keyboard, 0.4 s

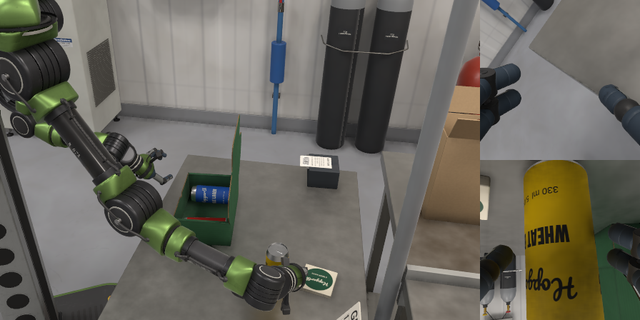R 109 864 857, -10 62 78, -99 0 -13, 78, tips 0 -48 146, 12 47 146, -12 47 147. L -260 873 1379, 47 46 75, 41 64 -65, 64, tips 0 41 145, 12 -40 147, -12 -40 146. Base. Camera 943, 1 52 85, 100 -1 0

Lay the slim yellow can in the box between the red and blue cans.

R> d1 x9 thumb 0 5 0 index 0 -6 0 middle 0 -5 0 L> x1
